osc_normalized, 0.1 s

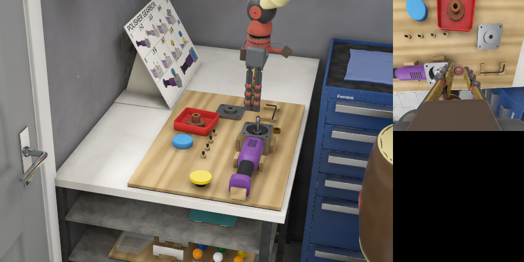R 526 -162 120, 1 0 -100, -6 -100 0, 30. Base. Camera 385 1549 943, 15 -87 -48, -98 -19 2

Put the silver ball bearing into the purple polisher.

[-0.030, 0.096, 0.063, 0.003, -0.002, -0.037, 0.73, 0.000, 0.000, 0.000]
